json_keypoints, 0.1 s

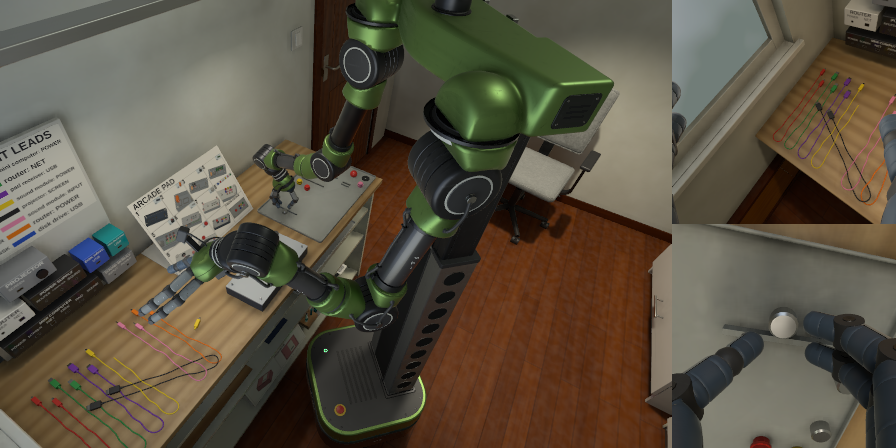R 265 -526 54, 1 -1 -100, 88 -48 2, 27, tips 0 -23 146, 12 21 146, -12 21 147. L 597 165 522, 85 5 -53, -16 -93 -34, 126, tips 0 75 145, 12 -75 147, -12 -74 146. Base. Camera 421 667 1184, -22 -66 -72, -97 24 7
{"right": {"points": [263.8, -524.4, 174.3, 245.0, -514.9, 53.9, 285.9, -537.1, 54.7], "thumb": [0.0, -22.5, 145.6], "index": [11.5, 21.1, 146.3], "middle": [-11.5, 21.2, 146.5]}, "left": {"points": [494.9, 159.4, 585.4, 585.4, 97.5, 497.6, 608.3, 233.0, 547.2], "thumb": [0.0, 75.1, 145.3], "index": [11.5, -74.5, 146.6], "middle": [-11.5, -74.3, 146.1]}, "base": [0.0, 0.0, 0.000]}

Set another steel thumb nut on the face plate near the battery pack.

{"right": {"points": [265.5, -525.9, 142.3, 245.6, -514.7, 22.3, 286.3, -536.7, 22.4], "thumb": [0.0, -22.6, 145.6], "index": [11.5, 20.6, 145.9], "middle": [-11.5, 21.3, 146.5]}, "left": {"points": [495.5, 158.6, 585.2, 586.0, 96.8, 497.3, 608.9, 232.2, 547.0], "thumb": [0.0, 74.5, 145.2], "index": [11.5, -74.4, 146.7], "middle": [-11.5, -74.3, 146.2]}, "base": [-0.1, 0.0, 0.000]}
